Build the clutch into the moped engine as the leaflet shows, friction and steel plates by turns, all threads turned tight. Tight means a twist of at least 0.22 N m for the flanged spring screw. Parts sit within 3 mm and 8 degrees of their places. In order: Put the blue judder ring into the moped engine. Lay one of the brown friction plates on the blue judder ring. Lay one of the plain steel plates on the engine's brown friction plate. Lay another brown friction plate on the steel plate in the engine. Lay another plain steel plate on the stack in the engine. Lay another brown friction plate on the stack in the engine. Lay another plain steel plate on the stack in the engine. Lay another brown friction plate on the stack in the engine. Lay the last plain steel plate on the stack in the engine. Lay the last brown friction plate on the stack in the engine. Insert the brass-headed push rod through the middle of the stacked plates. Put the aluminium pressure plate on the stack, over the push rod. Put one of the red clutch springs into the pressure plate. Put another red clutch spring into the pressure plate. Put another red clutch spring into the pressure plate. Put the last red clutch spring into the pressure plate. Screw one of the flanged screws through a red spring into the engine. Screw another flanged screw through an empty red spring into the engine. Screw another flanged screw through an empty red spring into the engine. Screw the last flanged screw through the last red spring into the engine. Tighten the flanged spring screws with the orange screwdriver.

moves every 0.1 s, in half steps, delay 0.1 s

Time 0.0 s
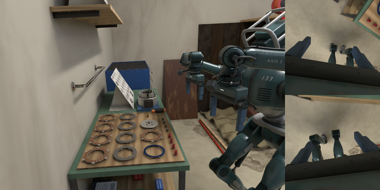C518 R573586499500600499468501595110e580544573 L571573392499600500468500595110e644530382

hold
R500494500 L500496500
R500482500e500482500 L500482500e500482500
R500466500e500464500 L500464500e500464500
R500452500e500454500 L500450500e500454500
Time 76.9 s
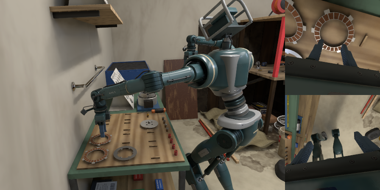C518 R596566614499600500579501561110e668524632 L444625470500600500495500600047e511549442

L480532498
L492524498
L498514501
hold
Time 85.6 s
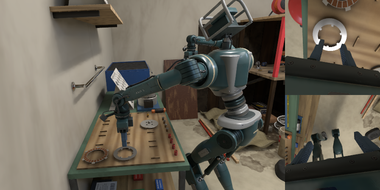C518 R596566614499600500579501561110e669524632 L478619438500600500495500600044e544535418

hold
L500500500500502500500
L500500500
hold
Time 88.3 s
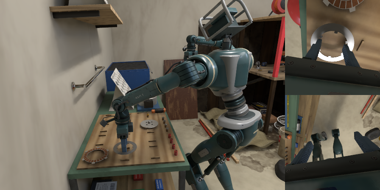C518 R596566614499600500579501561110e668524632 L478622438500600500496500600056e543536418

L518454606e490492506
L521466618e476502510
L522474623e461506517
L523476625e453514519
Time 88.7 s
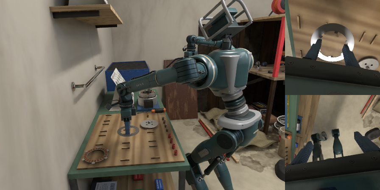C518 R596566614499600500579501561110e668524632 L482611461500600500496500600056e539534420

L524476626
L524476626
L523478625
L523476625
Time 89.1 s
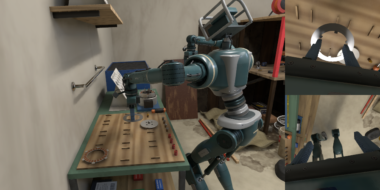C518 R596566614499600500579501561110e668524632 L487606488500600500496500600056e526539428

L523476625
L523476625500498500500
L523476625
L524476626
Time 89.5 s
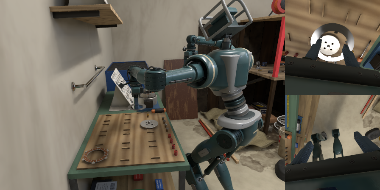C518 R596566614499600500579501561110e668524632 L492600515500600499495501600056e509549445

L524476626
L523476625e449530628
L523480625
L524484626
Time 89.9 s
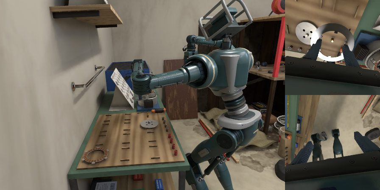C518 R596566614499600500579500561110e668524632 L497596538500600499495501600056e500556465

L525490628
L524494626e497498624
L524498626e506482621
L524498626e517482619
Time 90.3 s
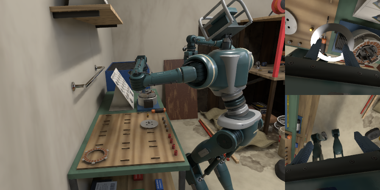C518 R596566614499600500579501561110e668524632 L502593565500600499495501600056e496558493

L522500620
L520502608
L515506585
L511512559
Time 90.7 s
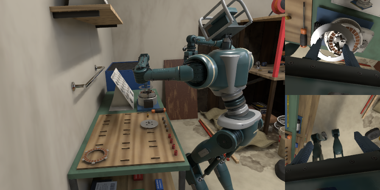C518 R596566614499600500579501561110e668524632 L507593590500600499495501600056e502555518

L505514535
hold
hold
hold
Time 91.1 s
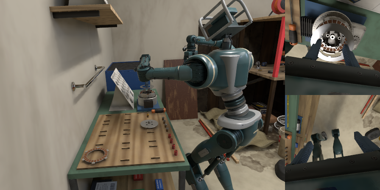C518 R596566614499600500579501561110e668524632 L508595599500600499495501600056e505555526

hold
L500520500
L500538500
L499542498
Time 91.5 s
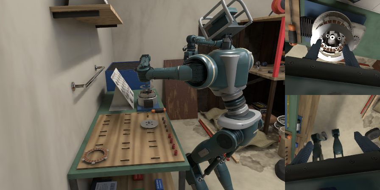C518 R596566614499600500579501561110e668524632 L508598599500600500495500600056e505557525

L499534498
L500526500
L500520500
hold
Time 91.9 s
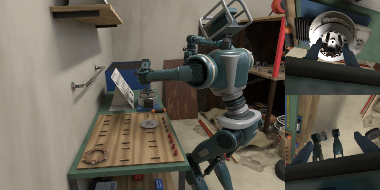C518 R596566614499600500579501561110e668524632 L508605599500600500495500600056e505560525

L500502500
hold
L500500500500500500490
L500500500500500500490
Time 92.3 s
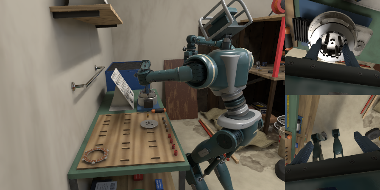C518 R596566614499600500579501561110e668524632 L508606599500600500495500600056e505561525

L500500500500500500490
L500500500500500500503
hold
hold
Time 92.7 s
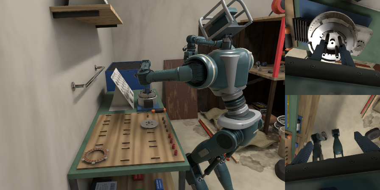C518 R596566614499600500579501561110e668524632 L508606599500600500495500600043e505561525

hold
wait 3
L500470500500500500497
L499442494
L488440465e481470465
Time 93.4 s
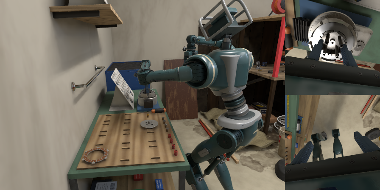C518 R596566614499600500579501561110e668524632 L508602599500600500495500600046e505558525

L474460427
L462478397
L461494380
L463506375
